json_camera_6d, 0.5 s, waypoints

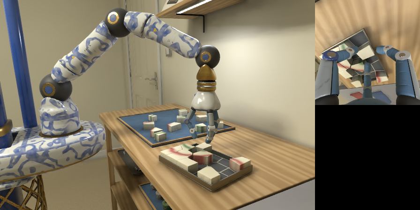R 155 101 723, 0 98 18, 92 7 -39, 47, tips 0 -32 147, 27 16 146, -27 16 146. Base. Camera 310, -4 -98 -19
{"arm": {"position": [0.155, 0.101, 0.723], "rotation": [0.395, -0.165, 0.904, 0.919, 0.067, -0.389], "gripper": 0.047, "thumb": [0.000, -0.032, 0.147], "index": [0.027, 0.016, 0.146], "middle": [-0.027, 0.016, 0.146]}, "base": [0.000, 0.000, 0.000]}

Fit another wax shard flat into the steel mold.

{"arm": {"position": [0.184, 0.054, 0.899], "rotation": [0.129, -0.193, 0.973, 0.991, -0.001, -0.132], "gripper": 0.049, "thumb": [0.000, -0.033, 0.147], "index": [0.028, 0.016, 0.146], "middle": [-0.029, 0.016, 0.146]}, "base": [0.000, 0.000, 0.000]}
